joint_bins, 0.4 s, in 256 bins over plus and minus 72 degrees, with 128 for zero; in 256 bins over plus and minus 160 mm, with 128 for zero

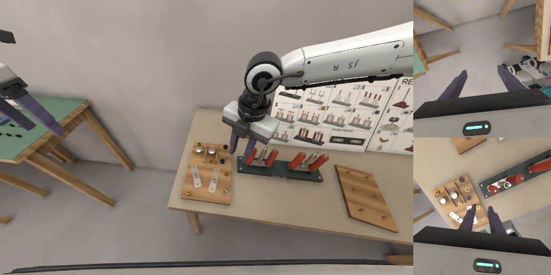R joints 116 30 -115 110 -72 72 -66, 406 -111 127, 0 0 -100, -66 -75 0, 35. L joints -34 114 41 91 110 -94 4, 433 453 229, 0 0 -100, -22 -98 0, 92. Torso joints 380. Base. Head -1 48. Camera 148 -1 497, 67 -1 -75, -2 -100 0

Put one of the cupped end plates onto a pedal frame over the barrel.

117 108 131 127 119 121 113 71 128 128 128 128 128 128 128 183 128 128 128 128 128 128
